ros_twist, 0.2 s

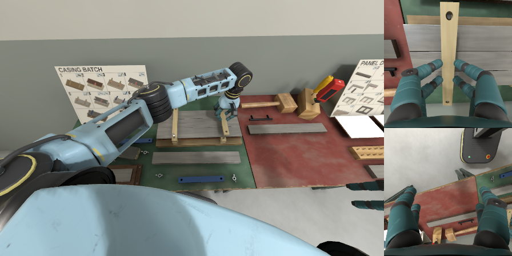R 244 -403 291, 0 0 -100, 0 100 0, 112, tips 19 -66 131, 19 66 131, -19 66 131, -19 -66 131. L 527 -26 116, -5 3 -100, -31 95 4, 18, tips 19 18 130, 19 -17 130, -19 -17 130, -19 17 130. Base. Head 16 58. Camera 119 16 618, 51 15 -85, 27 -96 0

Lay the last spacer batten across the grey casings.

right_twist: {linear: {x: 0.000, y: 0.000, z: 0.000}, angular: {x: 0.00, y: 0.00, z: 0.00}}
right_gripper: {position: 0.112}
right_thumb: {thumb_x: 0.000, thumb_y: 0.000, thumb_z: 0.000}
right_index: {index_x: 0.000, index_y: 0.000, index_z: 0.000}
right_middle: {middle_x: 0.000, middle_y: 0.000, middle_z: 0.000}
right_ring: {ring_x: 0.000, ring_y: 0.000, ring_z: 0.000}
left_twist: {linear: {x: 0.002, y: 0.000, z: -0.028}, angular: {x: 0.00, y: 0.00, z: 0.00}}
left_gripper: {position: 0.003}
left_thumb: {thumb_x: 0.000, thumb_y: 0.000, thumb_z: 0.000}
left_index: {index_x: 0.000, index_y: 0.000, index_z: 0.000}
left_middle: {middle_x: 0.000, middle_y: 0.000, middle_z: 0.000}
left_ring: {ring_x: 0.000, ring_y: 0.000, ring_z: 0.000}
cmd_vel: {linear: {x: 0.000, y: 0.000}, angular: {z: 0.00}}
head: {pan: 0.00, tilt: 0.00}
